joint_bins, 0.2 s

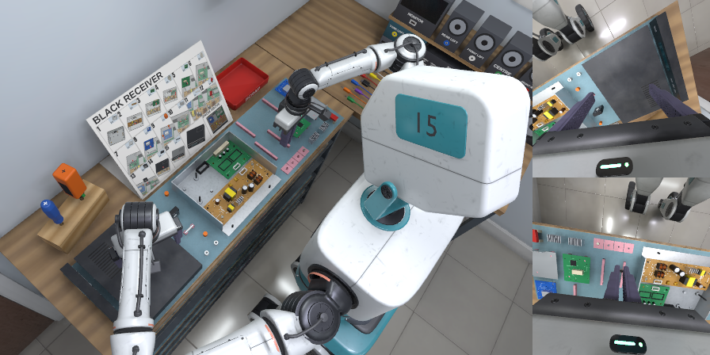R joints 104 47 -104 114 98 -83 63, 410 -190 124, 0 -1 -100, -4 100 -1, 8. L joints 106 69 -102 113 94 -86 26, 428 328 144, 8 -2 -100, 30 95 0, 128. Torso joints 341. Base. Camera 108 455 1109, 23 -44 -87, -75 -65 14

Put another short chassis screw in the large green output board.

125 93 128 92 134 131 126 0 128 128 128 128 128 127 128 255 127 128 128 128
